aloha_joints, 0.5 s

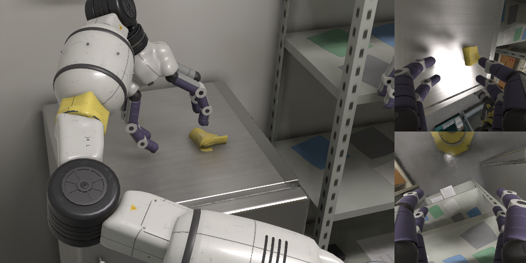R joints 133 14 -93 87 128 -98 -5, 571 0 1031, 0 0 -100, 17 99 0, 202, tips 29 -117 235, 29 116 235, -29 116 235, -29 -116 235. L joints 131 71 -108 84 -55 100 -64, 649 615 937, 3 -44 -90, 10 -89 44, 121, tips 30 63 234, 29 -83 234, -29 -75 234, -29 62 235. Torso joints 346. Camera -634 766 1768, 82 -13 -55, -14 -99 3
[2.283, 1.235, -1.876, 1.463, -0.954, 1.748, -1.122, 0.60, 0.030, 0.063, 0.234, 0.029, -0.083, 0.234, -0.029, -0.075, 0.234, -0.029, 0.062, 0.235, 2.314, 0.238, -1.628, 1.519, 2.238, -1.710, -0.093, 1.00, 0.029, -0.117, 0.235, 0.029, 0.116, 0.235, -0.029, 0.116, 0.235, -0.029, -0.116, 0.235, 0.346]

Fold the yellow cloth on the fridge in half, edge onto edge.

[2.356, 1.049, -1.909, 1.513, -1.165, 1.857, -0.980, 0.50, 0.030, 0.063, 0.234, 0.029, -0.063, 0.234, -0.029, -0.063, 0.234, -0.029, 0.063, 0.234, 2.312, 0.238, -1.628, 1.521, 2.237, -1.707, -0.092, 1.00, 0.029, -0.117, 0.235, 0.029, 0.116, 0.235, -0.029, 0.116, 0.235, -0.029, -0.116, 0.235, 0.346]
